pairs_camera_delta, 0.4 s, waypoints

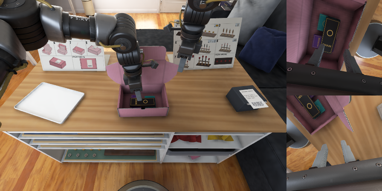R 159 -123 553, 0 60 80, 34 -75 56, 35. L -19 -10 606, 14 63 77, 7 77 -64, 50. Base. Head 0 50. Camera 582, 0 -64 -77

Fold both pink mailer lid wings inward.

R: position x=-20 y=-52 z=+29 rotation rx=-2.9 ry=-13.1 rz=-17.2 | L: position x=-69 y=-43 z=-48 rotation rx=+0.8 ry=-15.4 rz=-12.5 grip=-10 | base forward=+0 left=+0 turn_left=+0.0
